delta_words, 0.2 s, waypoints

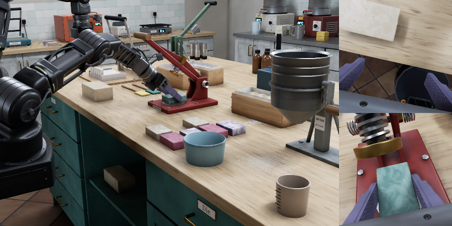R 9 426 1688, 63 69 36, 51 0 -86, 59. L -364 280 1757, 0 100 0, 51 0 -86, 110. Camera 473, -1 28 96, 100 3 0

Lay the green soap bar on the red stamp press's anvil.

R right 3 down 5 away 2 tipaway 1 open 21 L left 1 near 1 tipaway 0
